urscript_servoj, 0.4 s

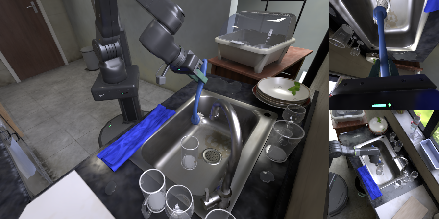R joints -36 38 75 48 60 64, 465 412 917, -18 66 -73, -81 -52 -27, 24. Torso joints 361. Camera 1000 263 1214, -79 2 -62, 8 99 -7
servoj([-0.6205, 0.6556, 1.3165, 0.8369, 1.0431, 1.1190])
rq_move(199)
set_torso([0.361])

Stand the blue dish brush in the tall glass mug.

servoj([-0.3965, 0.7982, 1.2165, 1.0732, 1.1894, 1.1835])
rq_move(255)
